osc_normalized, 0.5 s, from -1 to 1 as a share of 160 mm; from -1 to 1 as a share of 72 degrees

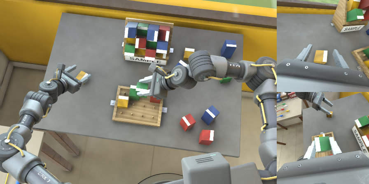R 528 37 189, 27 65 -71, 93 -38 0, 43. L 708 269 66, 55 -62 -56, -74 -67 0, 70. Base. Camera 60 156 1366, 36 -8 -93, -23 -97 0

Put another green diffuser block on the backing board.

[-0.186, 0.513, -0.400, -0.001, 0.001, 0.003, 0.53, 0.000, 0.000, 0.000, 0.000, 0.000, 0.000, -0.28, 0.000, 0.000, 0.000]
